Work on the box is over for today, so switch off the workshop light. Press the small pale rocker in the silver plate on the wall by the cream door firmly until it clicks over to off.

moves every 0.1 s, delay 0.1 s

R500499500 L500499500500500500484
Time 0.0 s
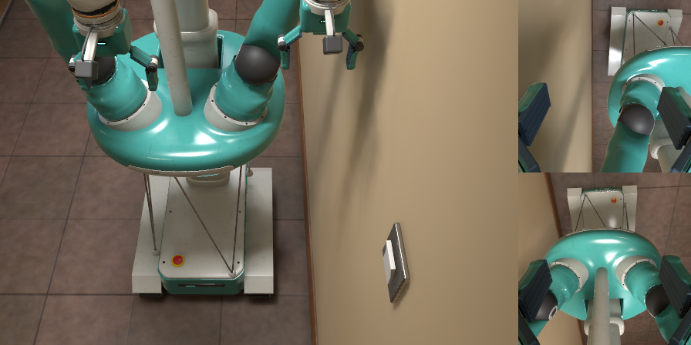C554 R443640401500600500400500500096e402616450 L524640414500600500400500500096e526616477

L499499496498498499500
L497500489496495497468
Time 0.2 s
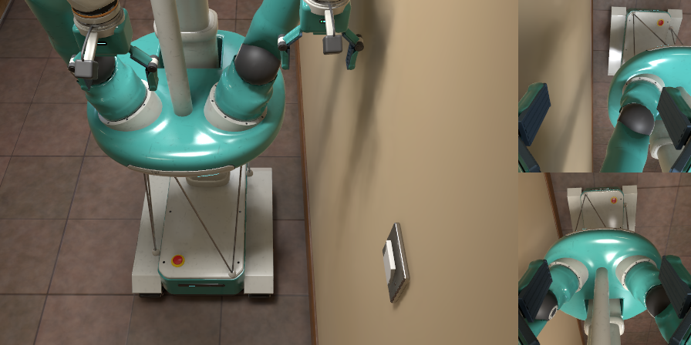C554 R443640401500600500400500500096e402616450 L524640414500600500400500499096e526616477

L495501481494493495500
L493502474491490494460
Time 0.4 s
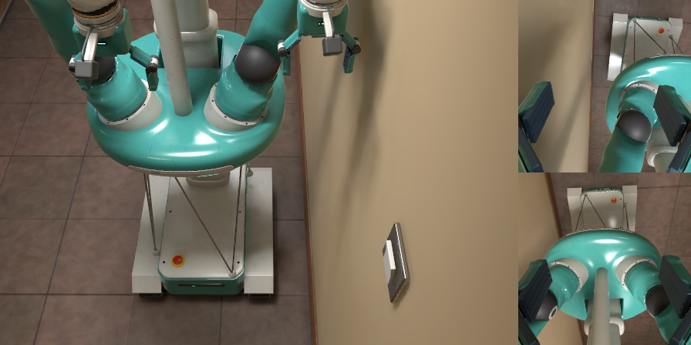C554 R443640401500600500400500500096e402616449 L523640411503600496400503495085e526616477

L493503471489488493469
L493503470489488492466
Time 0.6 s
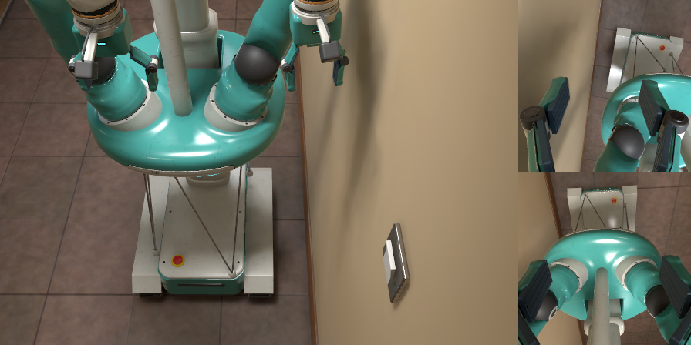C554 R443640401500600500400500500096e402616449 L521641405508599490401507487058e525616475

L493502470489488492500
L493502469488487492479
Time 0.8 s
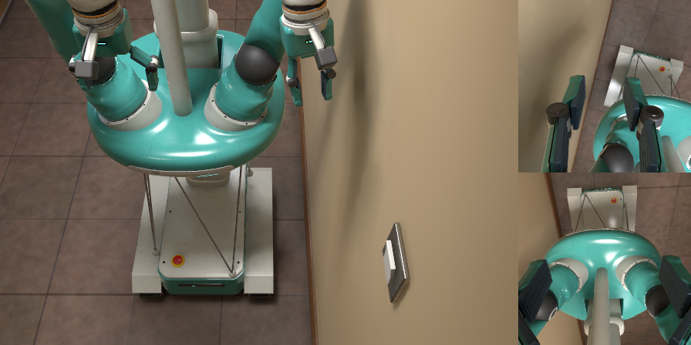C554 R443640401500600500400500500096e402617449 L520642398516597483403512477032e524616472

L494503469488487493500
L494503469489488493474
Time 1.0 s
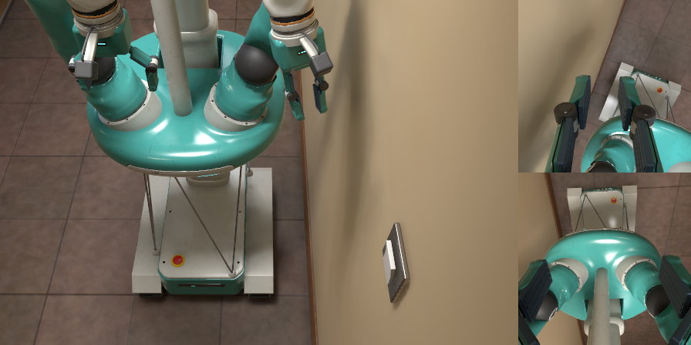C554 R443640401500600500400500500096e402617449 L519643391524594477407515466021e523616469

L494502470489488492500
L494502469488487492500
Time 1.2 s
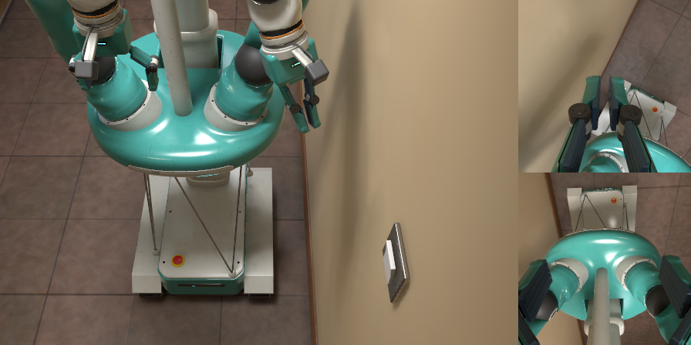C554 R443640401500600500400500500096e402617449 L518643385531591473411517457002e521615466

L495502469488487492500
L496502469489488492500
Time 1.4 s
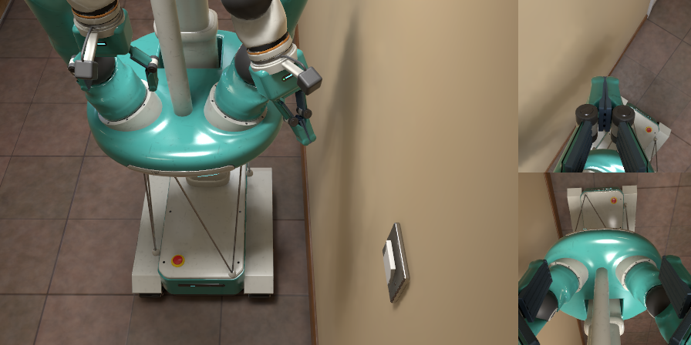C554 R443640401500600500400500500096e402616449 L517644378539586469417518447000e518616462

L496502469489488492500
L497502469488488492500
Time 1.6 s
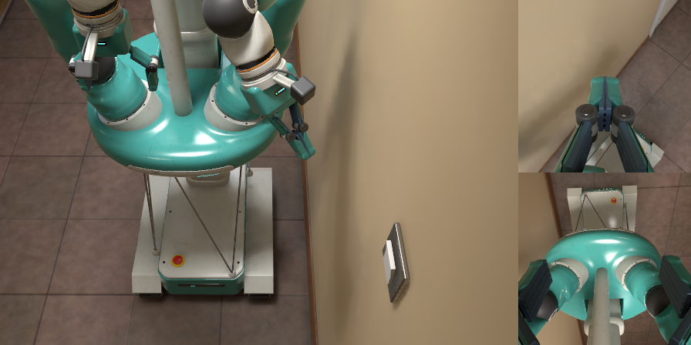C554 R443640401500600500400500500096e402616449 L516645371547581466424519438000e515616457

L497502469488488492500
L498501470489488492500
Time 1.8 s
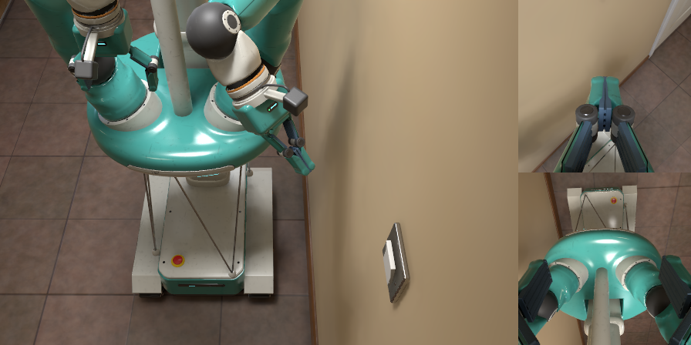C554 R443640401500600500400500500096e402616449 L515645364555575464431517430000e512617451

L499501470489487492500
L501502469488487492500
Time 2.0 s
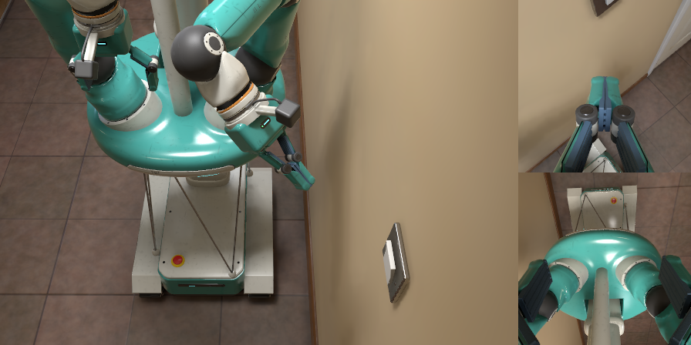C554 R443640401500600500400500500096e402616449 L515646358563569464439516423000e508619445

L504502469488488492500
L506502470489488492500
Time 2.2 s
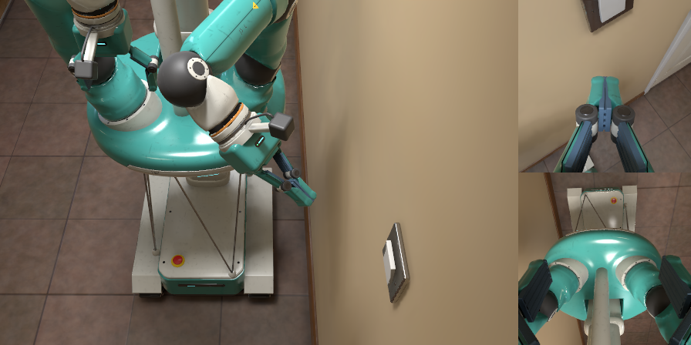C554 R443640401500600500400500500096e402616449 L515647351570562465447512416000e504622438

L509501473489488492500
L513500475489489492500
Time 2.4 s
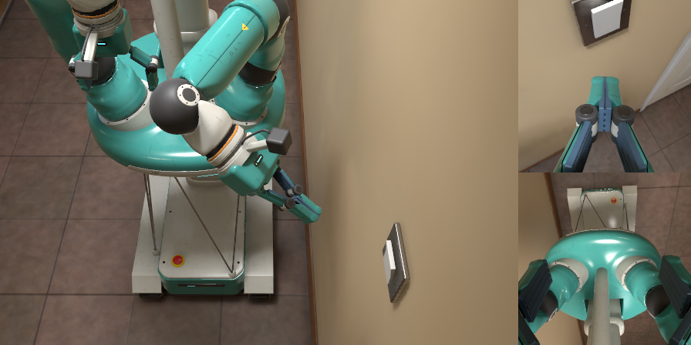C554 R443640401500600500400500500096e402616449 L517647345577555467456508410000e500626431

L515499481491490493500
L514499489493493495500
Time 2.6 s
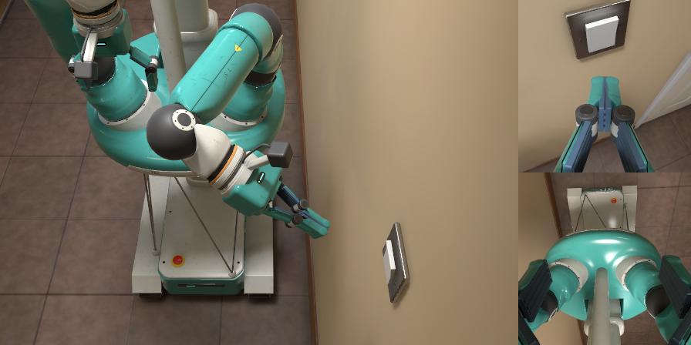C554 R443640401500600500400500500096e402616449 L520648339582549470464503407000e497631425

L510499496496496497500
hold
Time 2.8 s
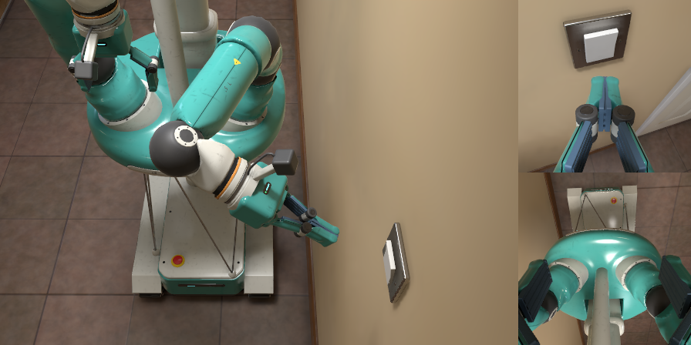C554 R443640401500600500400500500096e402616449 L523648338585545472469501405000e496634421

hold
L499498500
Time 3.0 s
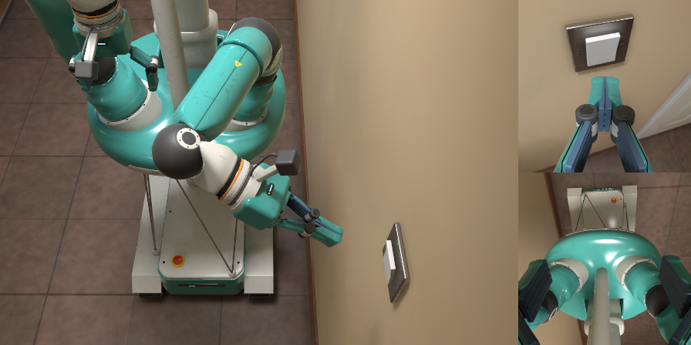C554 R443640401500600500400500500096e402616449 L524648338585544473469500405000e496635421

hold
hold
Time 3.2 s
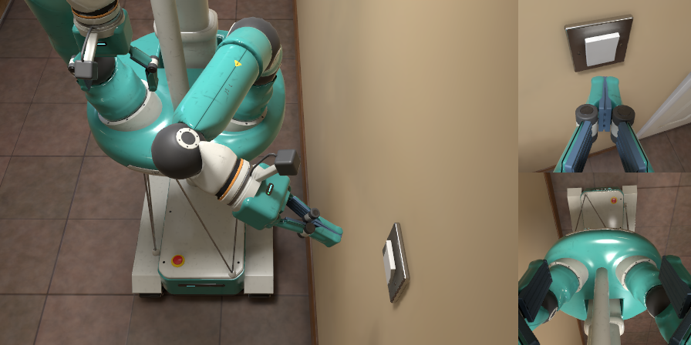C554 R443640401500600500400500500096e402617449 L523648337585544473469500405000e496635421

L505501498
L513505494499499500500
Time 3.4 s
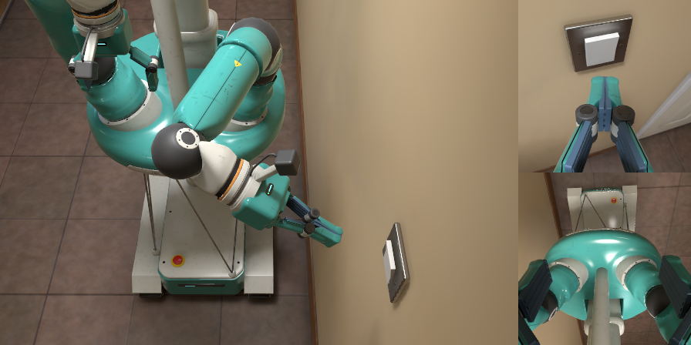C554 R443640401500600500400500500096e402617449 L524648337585544472469500405000e496635421

L521509491
L526510489500498500500
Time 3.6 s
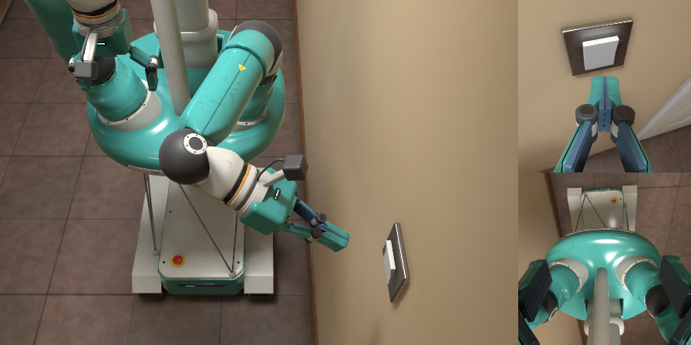C554 R443640401500600500400500500096e402617449 L527649336586544473470500405000e497636420

L526508491
L524506494
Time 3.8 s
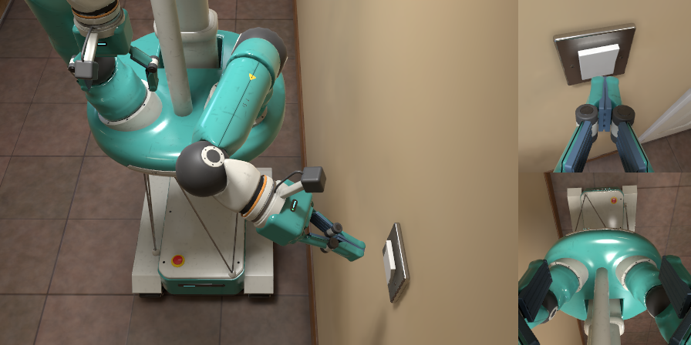C554 R443640401500600500400500500096e402616449 L533652333586544474472500404000e499638418

L519502497
L513500499
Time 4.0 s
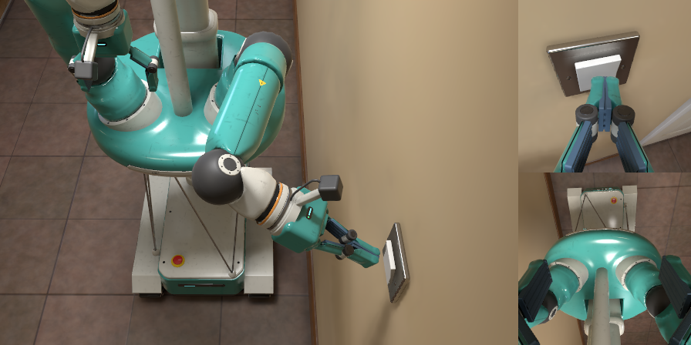C554 R443640401500600500400500500096e402616449 L538653332586544475472500404000e501639417

L508499500
L506499500
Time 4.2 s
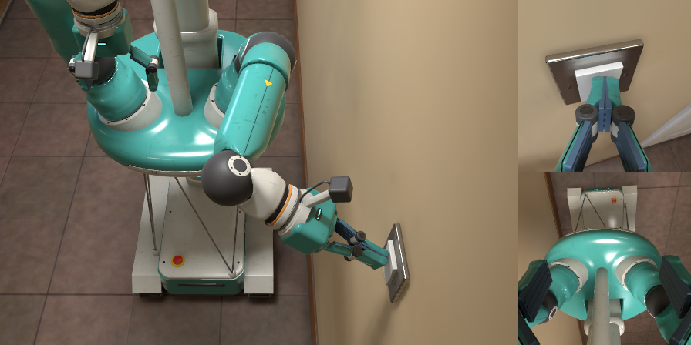C554 R443640401500600500400500500096e402616449 L540653332586544474471500404000e503639417

L505499500500499500500
hold
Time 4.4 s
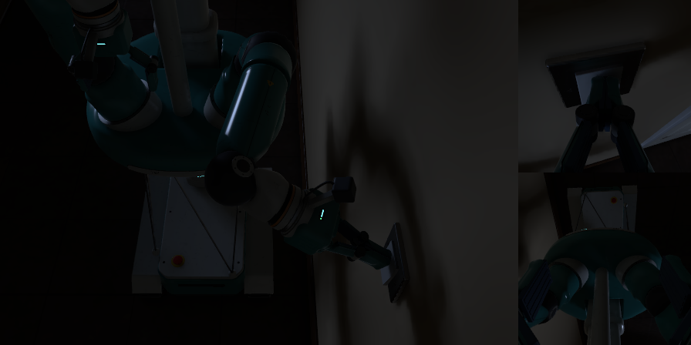C554 R443640401500600500400500500096e402616449 L541653332586544474471500404000e503639417

hold
hold
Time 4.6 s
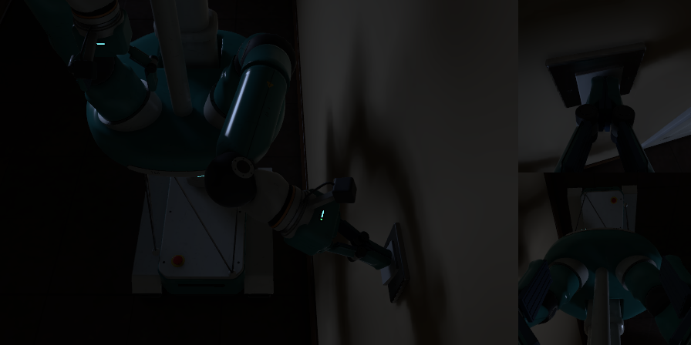C554 R442640401500600500400500500096e402617449 L541653332586544475472500404000e503639416

L496498501
L489497501499500499538
L478496503
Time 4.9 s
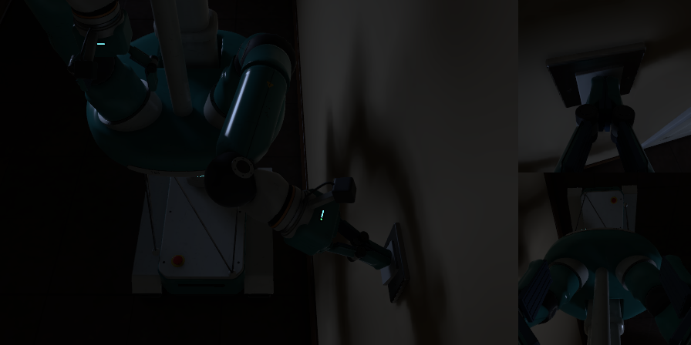C554 R443640401500600500400500500096e402617449 L540653332586544475472500404000e503639416

L470493504500500500540
L467491505500500500540
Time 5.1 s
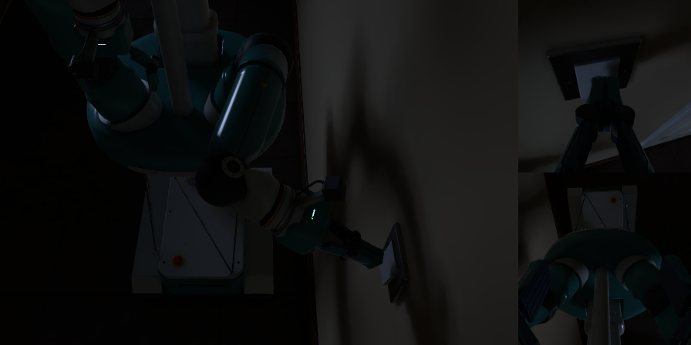C554 R443640401500600500400500500096e402617449 L536653332587543475472499404000e501639416

L469490506500500500540
L476491506500500500540
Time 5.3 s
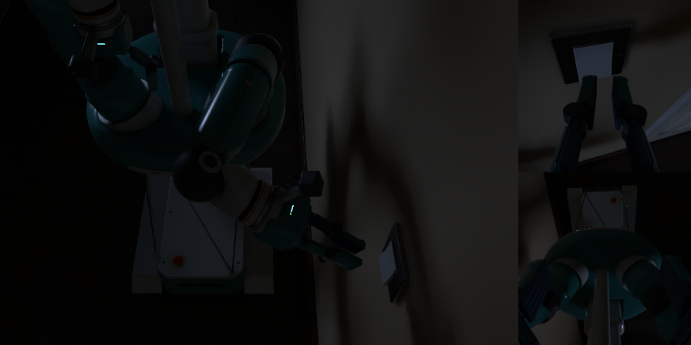C554 R443640401500600500400500500096e402617449 L529651333586543475472499404021e497639416

L483493505500500500540
L489495503500500500540
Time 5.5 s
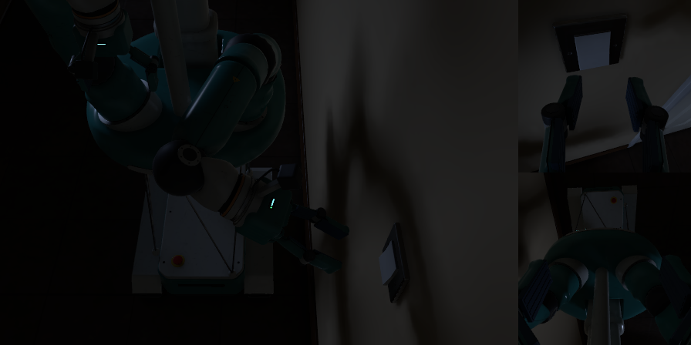C554 R443640401500600500400500500096e402617449 L524649334586543475472499404049e494639416

L494496502500500500533
L497498501
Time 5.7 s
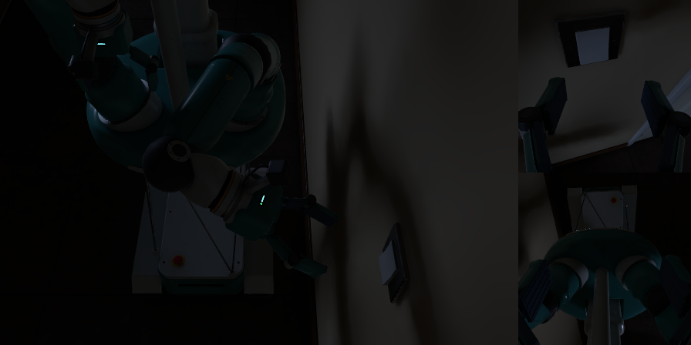C554 R443640401500600500400500500096e402617449 L521649335586543475472499404077e492640416

hold
hold
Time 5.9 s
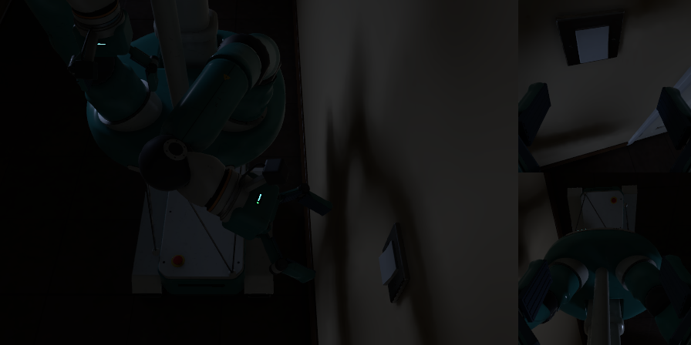C554 R443640401500600500400500500096e402617449 L520648335586543474472499404096e492640416

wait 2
L500498501
L500497501
hold
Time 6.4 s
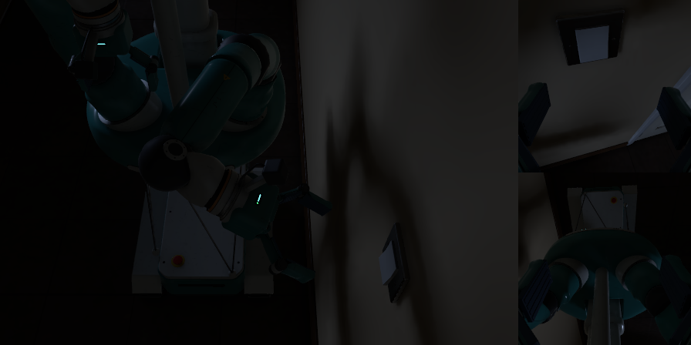C554 R443640401500600500400500500096e402617449 L520648335586543474472500404096e492640416

L500498501
hold
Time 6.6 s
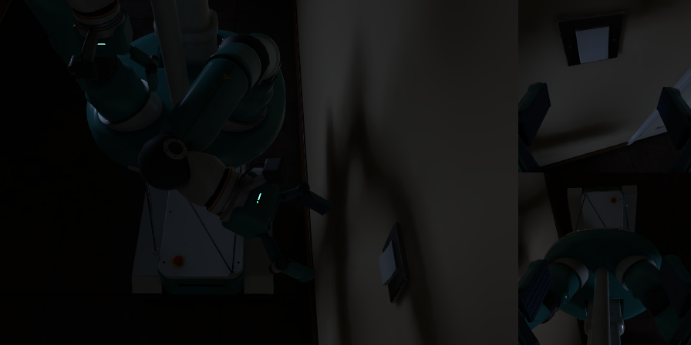C554 R443640401500600500400500500096e402617449 L520648335586543474472499404096e492640416

hold
hold
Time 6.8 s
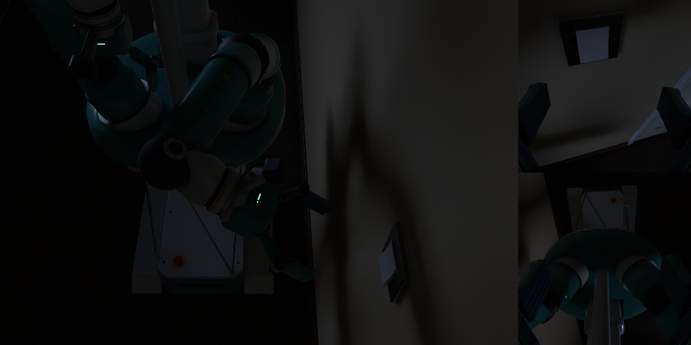C554 R443640401500600500400500500096e402617449 L520648335586543474472499404096e492640416

hold
hold
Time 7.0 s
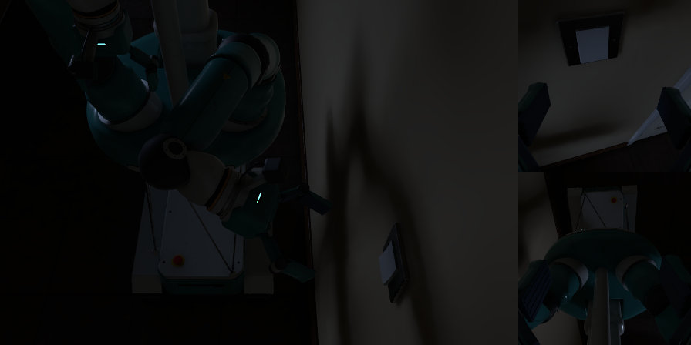C554 R443640401500600500400500500096e402617449 L520648335586543474472499404096e492639416

hold
hold
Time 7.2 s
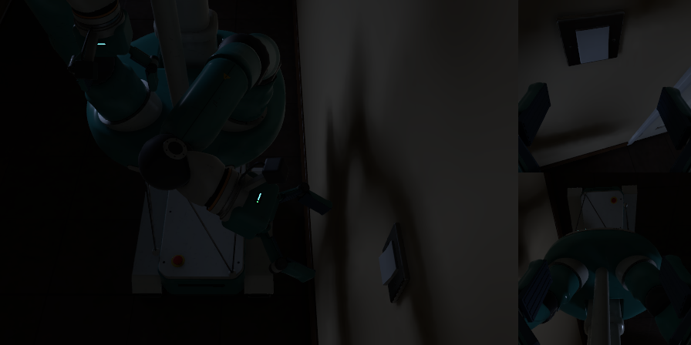C554 R443640401500600500400500500096e402617449 L520648335586543474472499404096e492639416

done
